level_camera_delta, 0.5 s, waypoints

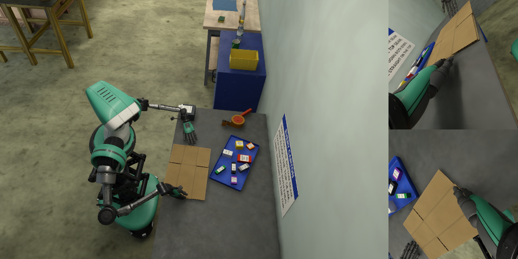R -43 1578 881, 28 37 88, 30 84 -45, 30, tips 56 104 74, 27 143 97, 4 155 100, -18 146 97, -40 123 85. L 5 1705 1364, 14 98 -12, -26 15 95, 29, tips 55 -104 74, 27 -143 97, 4 -153 102, -17 -145 97, -39 -119 90. Base. Camera 2457, 2 76 65, 100 -3 0

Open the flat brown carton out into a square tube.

R502500504500500500499t500500500i500500500m500496504r501499501l500500500 L500501499501500501499t500500501i500500500m501500499r500501501l499496495 B500500500
